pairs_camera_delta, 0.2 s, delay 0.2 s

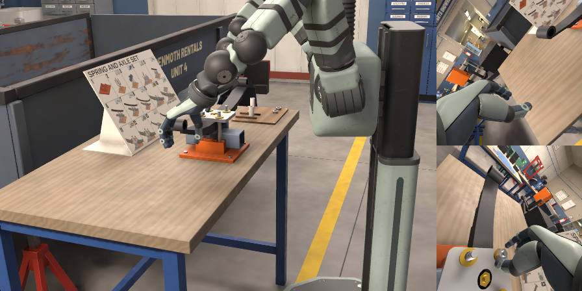R -51 -110 1615, 1 95 33, -89 15 -43, 16, tips 12 20 105, 13 60 106, 5 37 58, -8 34 53. L -75 -7 1181, 3 94 34, 94 9 -34, 40, tips 37 -22 103, 17 -75 105, 6 -75 107, -11 -74 102. Base. Camera 1388, -3 -94 -34

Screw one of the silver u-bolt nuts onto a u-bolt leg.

R: position x=+0 y=-1 z=+0 rotation rx=-2.0 ry=-51.2 rz=-18.1 grip=-1 thumb thumb_x=+0 thumb_y=+0 thumb_z=+0 index index_x=-1 index_y=+0 index_z=+0 middle middle_x=+0 middle_y=+0 middle_z=+4 ring ring_x=+0 ring_y=+0 ring_z=+2 | L: position x=+0 y=-1 z=+0 rotation rx=+0.0 ry=-0.1 rz=+0.1 grip=-1 thumb thumb_x=+0 thumb_y=+0 thumb_z=+0 index index_x=+0 index_y=+1 index_z=+0 middle middle_x=+0 middle_y=+1 middle_z=+0 ring ring_x=+0 ring_y=-1 ring_z=+0 | base forward=+0 left=+0 turn_left=+0.0
